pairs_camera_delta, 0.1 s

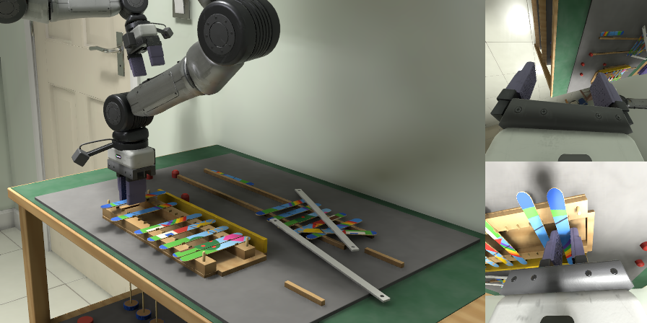R -220 68 1266, -1 96 29, -66 -23 72, 17. L -254 -256 1704, 24 97 -2, 58 -16 -80, 94. Base. Camera 492, 1 -96 -29

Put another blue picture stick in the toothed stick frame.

R: position x=+0 y=+3 z=+1 grip=-3 | base forward=+0 left=+0 turn_left=+0.0
